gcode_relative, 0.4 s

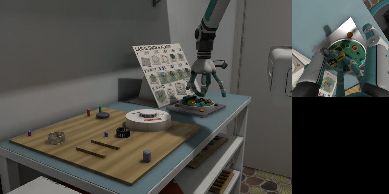R 406 -507 68, 0 1 -100, 35 94 1, 16, tips 0 -16 146, 89 -29 145, 9 13 146, -9 13 146, -98 -32 141. Base. Camera 187 655 326, 38 -90 -23, -92 -39 0

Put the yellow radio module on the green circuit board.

G91 G1 X0.1 Y-7.4 Z-7.9 A0.0 B0.0 C0.7 S1.2
